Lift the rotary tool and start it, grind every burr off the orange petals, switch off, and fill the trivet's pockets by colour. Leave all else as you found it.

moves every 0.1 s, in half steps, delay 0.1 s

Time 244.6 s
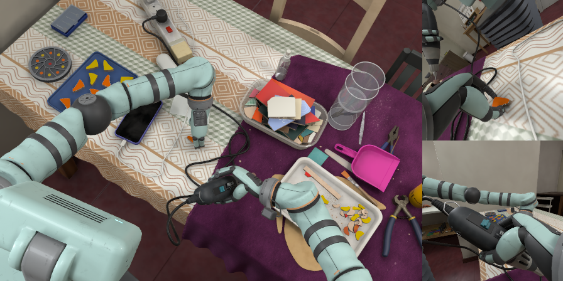C564 R524750336421558480463482591025t511516604i517557607m502550605e580703258 L515788385500600499486501599009t513475603i513445604m506463559e453732372

Lt499510501i499492501
L496496498t500508501i500494501m500500501
Li500499500
L495496497
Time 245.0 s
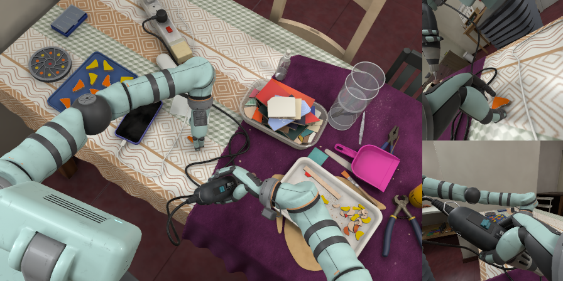C564 R524750336421558480463482591025t511516604i517557607m502550605e580703258 L515787385500600499486501599021t512484605i513437605m505464562e453732372

Lt501501500i500502500
Lt501499500
L497496497
L497492497t501498500i500501500
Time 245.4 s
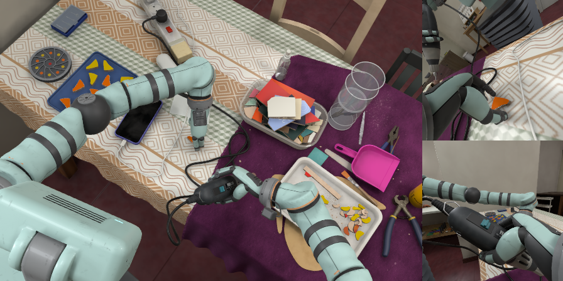C564 R524750336421558480463482591025t511516604i517557607m502550605e580703258 L515787385500600499486500599023t512486605i513438606m505463562e453732372

L497482497t501497500
L495474497t500497500
L495474497502502499500
L497478497
